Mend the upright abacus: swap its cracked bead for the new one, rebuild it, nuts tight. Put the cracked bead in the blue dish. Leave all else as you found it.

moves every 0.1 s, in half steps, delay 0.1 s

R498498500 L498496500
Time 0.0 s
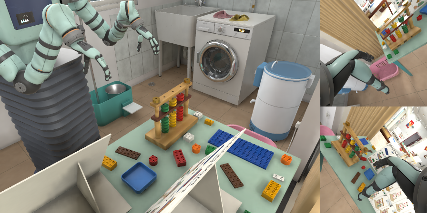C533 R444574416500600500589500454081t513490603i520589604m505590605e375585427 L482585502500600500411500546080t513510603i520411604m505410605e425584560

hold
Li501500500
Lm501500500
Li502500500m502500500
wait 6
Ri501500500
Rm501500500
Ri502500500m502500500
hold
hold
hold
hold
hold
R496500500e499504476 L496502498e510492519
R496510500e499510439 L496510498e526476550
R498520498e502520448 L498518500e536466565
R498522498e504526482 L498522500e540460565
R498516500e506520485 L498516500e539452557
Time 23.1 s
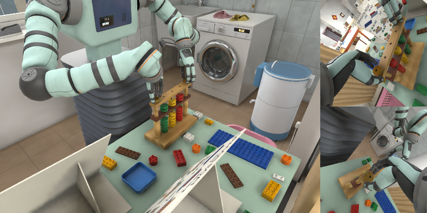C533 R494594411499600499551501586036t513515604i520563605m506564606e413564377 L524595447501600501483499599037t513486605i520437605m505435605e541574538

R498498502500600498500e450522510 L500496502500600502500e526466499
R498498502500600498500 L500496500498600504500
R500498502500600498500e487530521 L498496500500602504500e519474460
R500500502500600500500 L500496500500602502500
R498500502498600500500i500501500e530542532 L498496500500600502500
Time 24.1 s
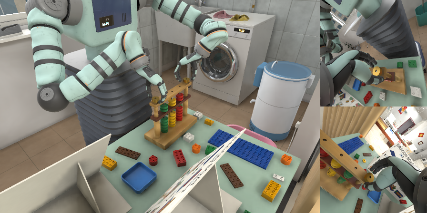C533 R494595410500600502570501428036t513515604i520564605m506564606e418583395 L524595447500600499600500490037t513486605i520436605m506435606e549558514

R497502506496546502500e537554662 L498500502502548500500
R495502505496524503500 L498500502500524500500
hold
L498498500500500498500
hold
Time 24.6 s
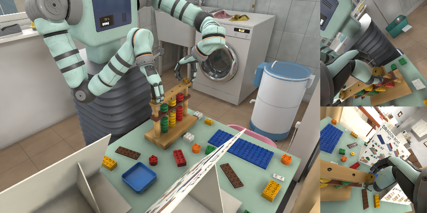C533 R494595411500600500536500407037t513515604i520564605m506564606e426597427 L524596448499600500588501452037t513486605i520436605m506435606e548554505

hold
Rt500503500i500498500m499497499 L500496500t500496500i500503500m500504500
Rt500505500i500496500m499494499 L500496498t500494500i500505500m500506500
Ri500496500m500495500 L500498498t500494500i500505500m500506500
Rt500504500i500496500m500496500 Lt500495500i500505500m500506500
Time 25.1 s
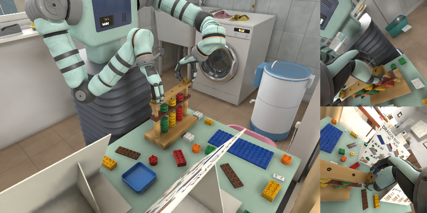C533 R494596411500600500537500407030t513518604i520562605m505560605e426597427 L524596447500600500588500452030t513482605i520439605m506440606e548554505

Rt499503500i500496500m500496500 Lt500495500i500505500m500506500
Rt499503500i500496500m500495500 Lt500495500i500505500m500506500
Rt500503500i500496500 Lt500495500i500505500m500501499
Rt500501500i500496500m500501500 Lt500494498i499502499m500504498
Rt500499500i500496500 Lt501488496i499504498m499507497
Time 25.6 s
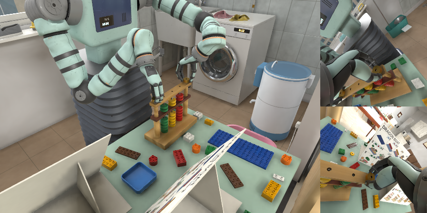C533 R494596411500600500537500407022t513521604i520556605m505556606e426597427 L524596447500600500588500452021t513478605i520444606m506444606e548554505

R500498502500498500500i500496500 L498498500500498500500t501486495i499506498m499508497
R498498502500486500500t500502500i499500500m500499500 L498496502500486500500
R498498500500470500500t500507499i499499499m500497499 L498496502500470500500i499507498m500508497
R498496500500438500500t501508498i499498499m500496499 L498496502500438500500
R498496500500408500500t500509498i500496499m500496499 L498496502500408500500t503486496m500508497
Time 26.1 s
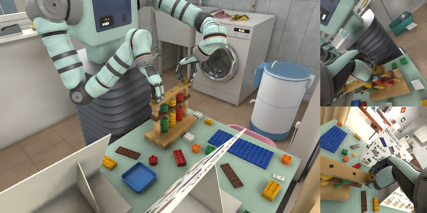C533 R494596411500600500547500412021t513522605i520554605m505556605e424596420 L524596447500600500593500463019t512476604i520444605m505445605e548555507

R496496500502396500500t500510497m500496498 L498496500500396500500t503485496i499507498e498542580
R496494498504394500500t499512497i499496499m500495498 L500494502498394500500t503484495m500509497
R496494498502394500500t498513496i499495498 L500494502498394500500m500508497
R498494498502394498500t498514496i499494498m500494498e463450453 L500496502500396500500e485530571
R498494498502392498500t498514496m500493498 L500496502498396500500
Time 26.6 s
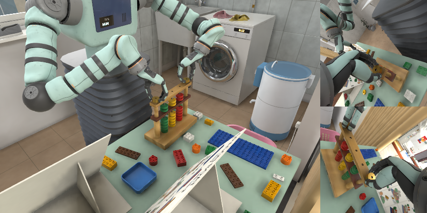C533 R494596411499600499600501498018t514524604i520553605m506556605e406574384 L524596447500600501577499563019t512476604i520445605m506445605e547566532

R498494498502394498500e509464473 L498496502498394500500e482524548
R500494498502394500500 L498496502498394500500e479528528
R500494498502394500500 L498496502498394500500
R500494498502394500500e566474490 L498496502500396500500e470538480
R500496500502394500500 L500496502500394500500
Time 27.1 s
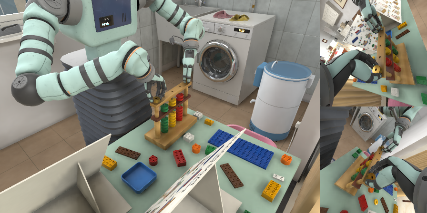C533 R494596410499600499554501584018t513524604i520553605m506556605e415565378 L524596447499600501487499599018t513476604i520445605m506445605e540574537

R500496502500394500500 L500496502500394498500
R502496504500394500500 L498496502500396498500e423566422
R502496504500400500500 L498496500500400496500
R502496504500408500500 L500496498500408496500e334582409
R502496504500434500500 L498496500500436496500e347554431
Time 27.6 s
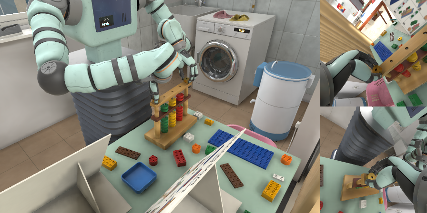C533 R493596410500600500468500595018t514523604i520553605m506555605e433557378 L524596447499600500414499552019t513477604i520445605m506446605e523589522

R500496502498470500500 L496498503502472498500
hold
R502496504t498512496i499496499m499494497 L498496502
Rt498509498i499497500m499495498
Rt498511497i499497499 Lt504485496
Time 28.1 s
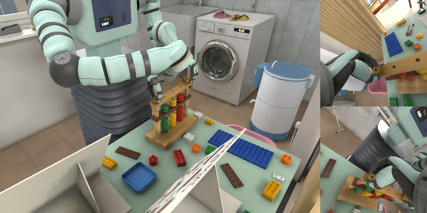C533 R494596410500600500442500581018t513523604i520553605m506555605e439554380 L525596447499600500403500525019t512476604i520445605m506445605e503596513

R500496504500500500500t499505499i500498499m500497499 Lt502493498i499503499m500504498
R502496504500502500500t501500500i500500499m501500500 L500496502500502500500t499500500i500499500m500500501
R502494504500512500500t500499500i500501500m501501500 L498494502500512500500t500501500m500499500
R500492504500526500500t500498500i500501500m500501500 L498492502500526500500t500501500i500498500m500498500
R500492504500550500500t499498500i500502500m500502500 L500492502500550500500t500502500i500498500m500498499
R500494502500578500500t500497500i500503500m500503500e442534493 L500494502500580500500t500503500i500497500m500497500
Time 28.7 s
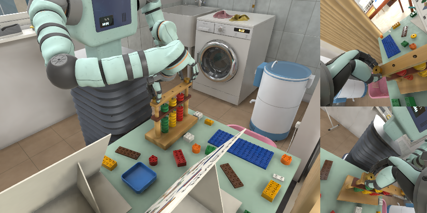C533 R494595410500600500461500592023t514521604i520555605m506557605e435555378 L524595447500600500411500545024t512479604i520442605m506442606e514593518

R500496502500596500500t499494500i500508500m500507500 L500496502500596502500t500507500i500494500m500492499
R500496500500600500500 L500496504500600502500
R498496500500600498500e423534501 L500494502500600502500m500496500
R498498500500600498500 L500494500500602502500
R498498500500598498500i500501500 L500494500498602502500t501501500e531460530
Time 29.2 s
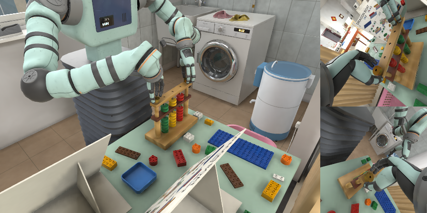C533 R494595410499600499544501590036t513515604i520563605m506564605e418563377 L524595447501600502475499597036t512485604i520436605m506435605e539576534

R500498502500598498500e446524512 L500496500498600504500
R500498502500600498500 L502496500500600504500e522470487
R500498502500600500500e478528517 L502496500500600502500
R500498502500600500500 L500496500500600502500
R500500502498600500500e521538529 L498496500500602502500e514476433
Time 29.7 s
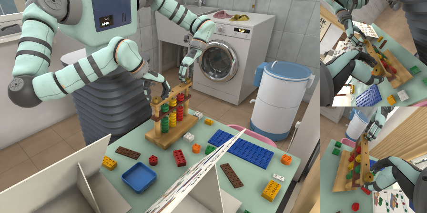C533 R494595410499600500599501515037t513515604i520564605m506564605e406569380 L525595447501600500566499575037t513485604i520436605m506435605e546567535

R500498502498600500500 L498496500500602502500
R500498502498602500500e558550551 L498498500500600500500
R500498502496602500500 L498498500500600500500
R500498502496600500500e573584628 L498498500502602500500
R502496502496582500500e562588669 L500498500502584500500
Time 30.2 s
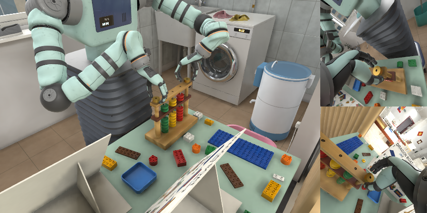C533 R495595410501600502561501421037t513515604i520564605m506564605e421588402 L525595447500600500598500479037t513485604i520436605m506435605e549556511

R500500504496556502500e545562657 L498500500500558500500
R497502506496532503500 L498500502500532498500
L498498502500512498500
hold
hold
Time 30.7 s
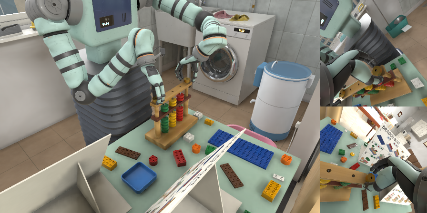C533 R495595410500600500536500407037t513515604i520564605m506564605e427596424 L525595447500600500588500452037t513485604i520436605m506435605e548553505

L498498500
hold
Rt500504500i500498500m500497500 Lt500497500i500503500m500504500
R498498504t500505500i500496500m500495500 L498498502t500495500i500505500m500505500
R496498503t500505500 Lm500506500
R496498503t500505500i500497501m500495500 Lt500496500i500504500m500506500
